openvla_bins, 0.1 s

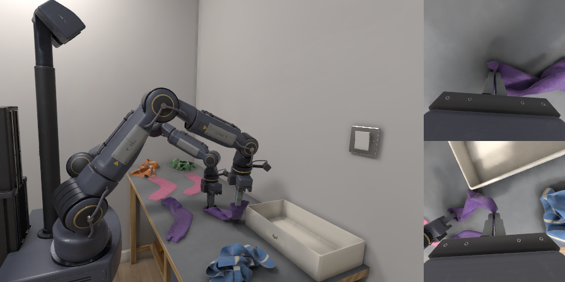R 94 221 888, -8 94 33, 18 34 -92, 3. L -7 301 1110, -4 99 14, 53 14 -83, 3. Base. Camera 1231, 4 -99 -14

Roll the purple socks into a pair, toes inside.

128 128 128 128 128 128 1 128 128 128 128 128 128 0 128 128 128
